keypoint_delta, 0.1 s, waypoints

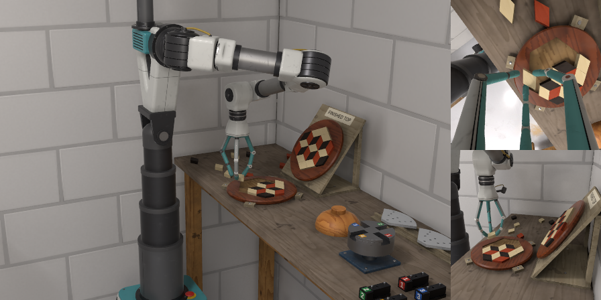R 42 735 2026, 0 100 0, 82 0 -57, 34, tips 0 -22 199, 21 12 200, -20 11 200. Base. Camera 1596, 0 30 95, 100 0 0

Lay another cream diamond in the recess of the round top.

R513507464511499491486499507t500500500i495498499m502500500 B500500500
